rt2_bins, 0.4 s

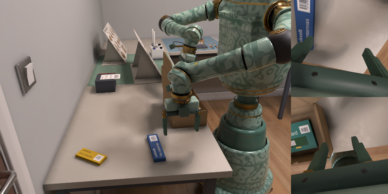R 355 -61 936, 24 -3 -97, -12 -99 0, 50. L 505 330 884, -2 0 -100, -100 9 2, 106. Base. Camera 781 1018 1370, -19 -88 -43, -97 23 -4

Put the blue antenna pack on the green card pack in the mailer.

0 128 128 128 128 128 128 139 195 131 120 128 129 130 10 128 128 128
